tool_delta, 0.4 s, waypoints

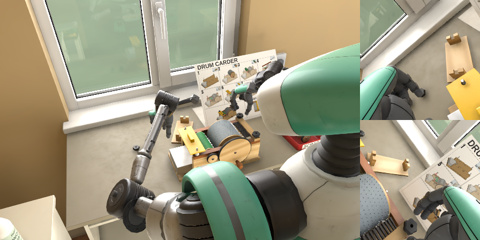R 216 643 928, 0 100 -1, -70 1 72, 36, tips 15 22 125, 24 72 125, 6 73 125, -10 40 66, -21 39 60. L -88 662 835, -2 100 -2, 32 -2 -95, 24, tips 15 -19 124, 15 -73 125, 7 -43 74, -10 -41 66, -21 -39 60. Base. Camera 1655, -3 59 80, 100 5 0

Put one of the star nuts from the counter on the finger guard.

R470485496500500500501t500500500i500500500m501500500r500500500l500500500 L436449551501501500486t501493499i501506499m499500499r500501499l500499499 B500500500
